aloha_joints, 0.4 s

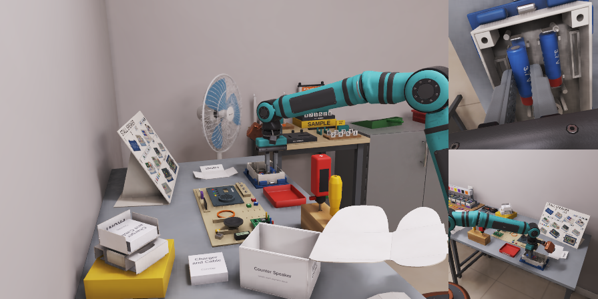R joints 57 15 91 0 74 37, 466 -615 53, 0 0 -100, 100 -7 0, 17. Camera 998 720 515, -24 -94 -26, -96 26 -4
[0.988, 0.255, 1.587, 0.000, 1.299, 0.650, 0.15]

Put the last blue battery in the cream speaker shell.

[0.988, 0.262, 1.620, 0.000, 1.258, 0.651, 0.00]
